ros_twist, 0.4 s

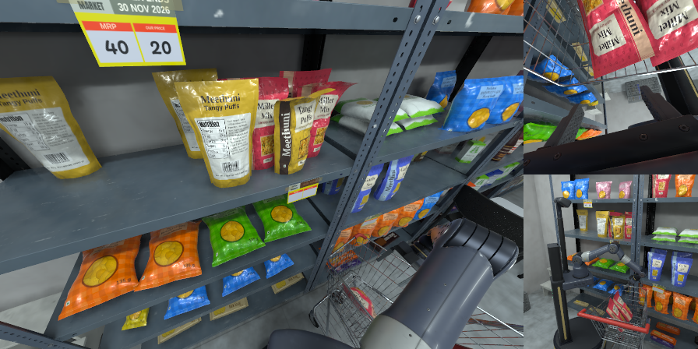R 449 -249 890, -35 59 -72, -80 -59 -10, 88. Base. Head 13 38. Camera 26 172 1616, 77 18 -61, 23 -97 0

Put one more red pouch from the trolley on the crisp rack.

twist: {linear: {x: -0.019, y: -0.066, z: -0.151}, angular: {x: -0.06, y: 0.24, z: 0.07}}
gripper: {position: 0.088}
cmd_vel: {linear: {x: 0.000, y: 0.000}, angular: {z: 0.000}}
head: {pan: 0.00, tilt: 0.00}
